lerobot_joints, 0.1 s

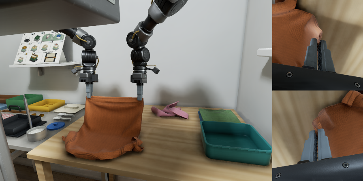R joints 85 3 -125 68 -60 19 68, 522 -103 170, -21 0 -98, -98 0 21, 4. L joints 85 14 -122 74 -62 14 62, 524 182 173, -20 0 -98, 98 0 -20, 4. Torso joints 945. Base. Camera -190 -298 388, 93 28 -24, 27 -96 -5
{"right_j1.pos": 84.7, "right_j2.pos": 2.8, "right_j3.pos": -124.9, "right_j4.pos": 67.8, "right_j5.pos": -60.0, "right_j6.pos": 18.8, "right_j7.pos": 67.7, "right_grip.pos": 4, "left_j1.pos": 84.9, "left_j2.pos": 14.0, "left_j3.pos": -122.4, "left_j4.pos": 74.1, "left_j5.pos": -61.7, "left_j6.pos": 14.3, "left_j7.pos": 61.7, "left_grip.pos": 4, "t1.pos": 945.5, "forward.pos": 0.0, "left.pos": 0.0, "turn_left.pos": 0.0}

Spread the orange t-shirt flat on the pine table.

{"right_j1.pos": 84.6, "right_j2.pos": 3.0, "right_j3.pos": -124.8, "right_j4.pos": 68.2, "right_j5.pos": -60.0, "right_j6.pos": 18.5, "right_j7.pos": 67.9, "right_grip.pos": 6, "left_j1.pos": 84.8, "left_j2.pos": 14.2, "left_j3.pos": -122.3, "left_j4.pos": 74.7, "left_j5.pos": -61.7, "left_j6.pos": 13.9, "left_j7.pos": 62.0, "left_grip.pos": 6, "t1.pos": 945.5, "forward.pos": 2.3, "left.pos": 0.0, "turn_left.pos": 0.0}
